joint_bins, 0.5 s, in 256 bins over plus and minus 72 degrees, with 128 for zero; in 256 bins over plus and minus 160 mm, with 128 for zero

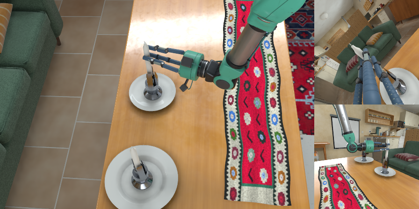R joints 19 44 59 61 -1 -75 0, 901 -294 805, 95 -31 0, -31 -95 0, 31. Torso joints 144. Camera 708 576 1828, 12 -53 -84, -99 -9 -8

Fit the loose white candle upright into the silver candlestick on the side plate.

128 130 128 127 128 128 128 42 128
